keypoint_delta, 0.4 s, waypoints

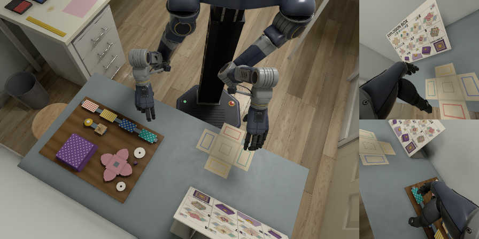R -118 902 486, 0 100 1, 11 1 -99, 71, tips 15 3 124, 24 88 126, 6 91 125, -10 40 66, -21 39 60. L 264 829 342, 0 100 0, 5 0 100, 96, tips 15 12 123, 21 -106 124, 4 -106 125, -13 -107 122, -28 -104 102. Base. Camera 1020, 1 90 44, 100 -1 0

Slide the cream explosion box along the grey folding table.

R582507451480501486523500512t500504500i500498500m501495500r500501500l500500500 L500500500500500500500500500 B500500500
